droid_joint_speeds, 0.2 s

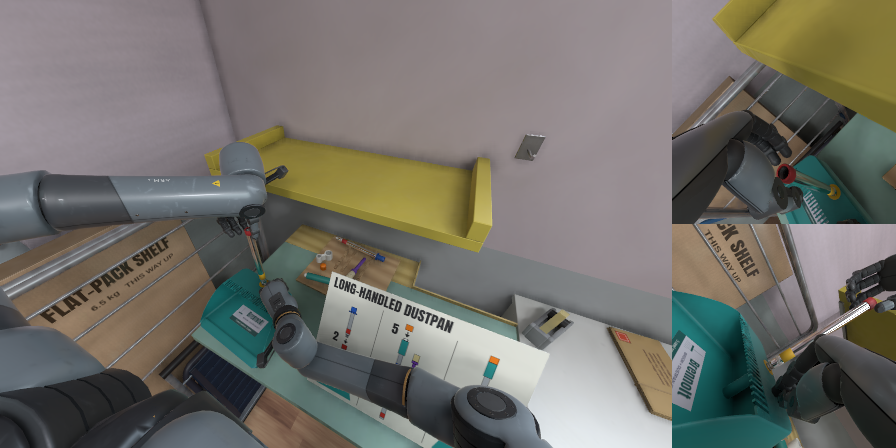R joints 56 -12 -98 59 -36 -38 89, 404 390 918, 54 36 -76, 25 79 56, 0, tips 14 47 120, 24 51 125, 6 54 126, -13 47 121. L joints -65 104 59 128 72 -90 117, 424 466 1118, -2 -10 -99, -15 -98 10, 38, tips 17 -19 123, 26 -73 125, 6 -74 124, -15 -74 121. Torso joints 737. Head 29 38. Camera 123 39 1505, 69 38 -61, 48 -88 0

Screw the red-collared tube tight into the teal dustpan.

[0.00, -0.01, 0.00, -0.01, 0.00, 0.00, 0.00, 1.00, 0.000, 0.000, 0.000, 0.000, 0.000, 0.000, 0.000, 0.000, 0.000, 0.000, 0.000, 0.000, 0.01, -0.04, -0.01, 0.05, -0.01, 0.03, 0.01, 0.69, 0.000, -0.005, 0.000, -0.001, 0.012, 0.000, 0.000, 0.010, 0.000, 0.001, 0.010, 0.000, 0.000, 0.00, 0.00]
